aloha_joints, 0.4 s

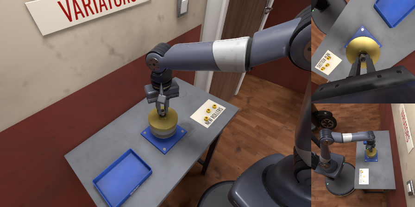R joints -30 31 73 0 75 -135, 480 241 161, 0 0 -100, 26 97 1, 18. Torso joints 467. Camera 108 459 631, 63 -32 -71, -51 -86 -6
[-0.519, 0.547, 1.279, 0.002, 1.309, -2.364, 0.16, 0.467]

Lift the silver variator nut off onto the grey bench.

[-0.493, 0.528, 1.239, 0.002, 1.368, -2.345, 0.00, 0.467]
